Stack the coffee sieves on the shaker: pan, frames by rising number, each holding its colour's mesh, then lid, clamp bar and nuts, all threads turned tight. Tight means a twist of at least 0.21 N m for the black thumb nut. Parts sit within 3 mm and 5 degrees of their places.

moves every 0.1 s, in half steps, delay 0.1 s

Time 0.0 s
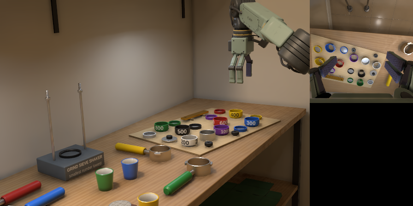C513 R575568617500600500449500414120e597535534

hold
R500494500
R500480500e500482500
R500464500e500464500
R500452500e500454500
R500452500e501456502
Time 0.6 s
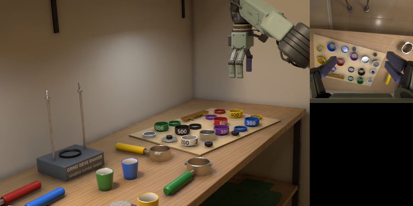C513 R575562617500600500449500414120e597531534

R500456500e501458502
R500466500e499462498
R500482500e498472497
hold
R500500500
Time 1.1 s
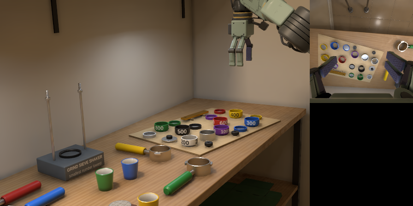C513 R575554617500600500449500414120e597521534

hold
hold
R511508510500496500460
R524520521500490500460e485512509
R543536537500480500460e475516517
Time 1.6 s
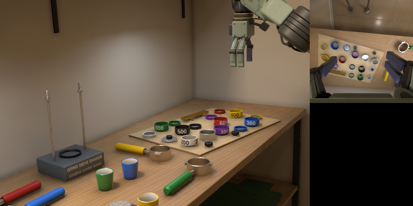C513 R577555619500600500451500413117e597521534

R559550551500470500460e476506526
R572560562500458500462e470504539
R581568568500448500500e451520555
R584570573502440499500e440530571
R584570573502436499500e443526581
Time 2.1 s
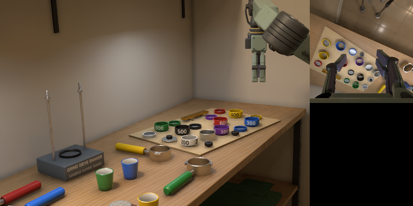C513 R594570633499600499485499401075e589524543

R585570572502434499500e446526593
R585570572502432499500e446534607
R583568572502434499500e452538618
R582568570502438499500e467526620
R582568570502442499500e476528624
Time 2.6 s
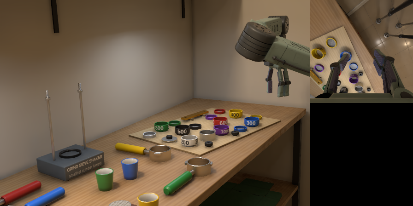C513 R616588652500600499543500410069e575531570

R578564568502450499500e491516622
R566554559502462499500e502502601
R551540546502472499500e510494578
R536528532502482499500e510498555
R522520522502492499500
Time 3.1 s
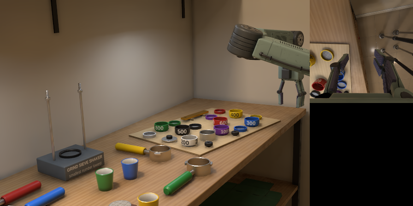C513 R634603667500600499573499431069e573533599

R512510512503496501500
hold
hold
hold
hold
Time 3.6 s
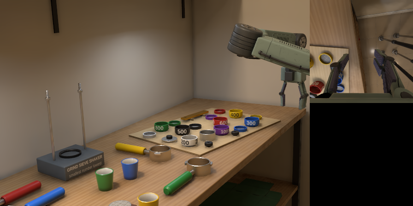C513 R636604669500600500575501433069e574533604

B505504504
B514511512
B525520520
B535528528
B542534534
B546538538
